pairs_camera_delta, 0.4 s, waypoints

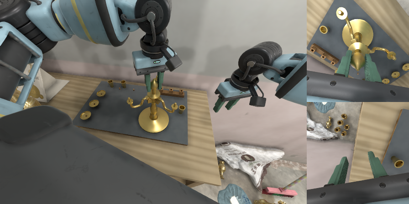R 274 22 460, 0 65 76, -97 17 -15, 45. L 2 -53 397, 0 65 76, -96 22 -19, 27. Base. Head 26 50. Camera 495, 0 -65 -76

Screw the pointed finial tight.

R: position x=+0 y=+1 z=+1 rotation rx=-0.1 ry=+0.0 rz=+0.0 | L: position x=+1 y=+0 z=+0 rotation rx=+0.0 ry=+33.9 rz=+39.2 grip=-12 | base forward=+0 left=+0 turn_left=+0.0
